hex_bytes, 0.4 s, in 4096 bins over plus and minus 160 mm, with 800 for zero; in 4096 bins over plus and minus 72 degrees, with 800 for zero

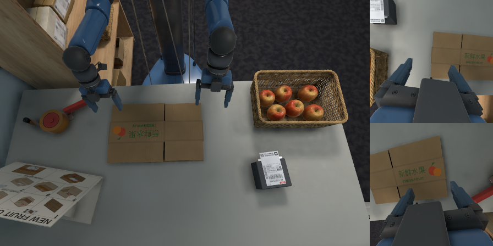R -330 707 290, 8 94 -34, -100 8 -3, 94. L 79 650 284, -6 89 -44, -100 -3 9, 94. Base. Camera 879, -3 95 30, 100 3 0

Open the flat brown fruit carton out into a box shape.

8F78F9B1485676282E0007375FECCE8376ED79A000800800800
